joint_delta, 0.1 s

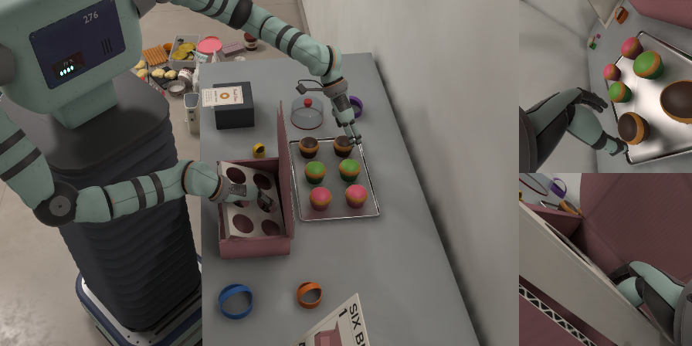R joints 40 4 -73 73 15 -44 59, 383 168 846, 14 18 -97, 65 72 23, 32, tips 13 17 104, 18 62 105, 4 62 105. L joints -4 50 2 93 70 -57 -14, 409 484 902, 10 22 -97, -92 39 0, 65, tips 13 -1 105, 18 -78 105, 4 -79 105. Torso joints 377. Base. Camera 969 -377 1880, -48 46 -75, 71 71 -2

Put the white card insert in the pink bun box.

R561489490490657422462499t500501500i500500500m500500500 L500500500499501500499501t499500500i500500500m500500500 B500500500
